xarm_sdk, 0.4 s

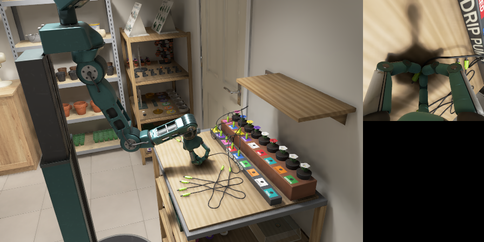R 507 -49 20, 37 -16 -92, 26 -93 27, 7, tips 0 -15 136, 5 3 136, -12 7 136. Base. Camera 115 -1185 808, 23 87 -43, 96 -28 -5
arm.set_servo_cartesian([507.0, -49.1, 20.4, 163.5, -17.2, 20.9])
arm.set_gripper_position(39)
arm.move_thumb(0.0, -15.1, 136.3)
arm.move_index(5.1, 2.9, 136.4)
arm.move_middle(-12.1, 7.0, 136.2)
base.move(0.0, 0.0, 0.0)

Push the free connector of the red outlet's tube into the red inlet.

arm.set_gripper_position(0)
arm.move_thumb(0.0, -9.3, 133.9)
arm.move_index(0.1, -0.1, 131.3)
arm.move_middle(-5.1, 3.4, 132.7)
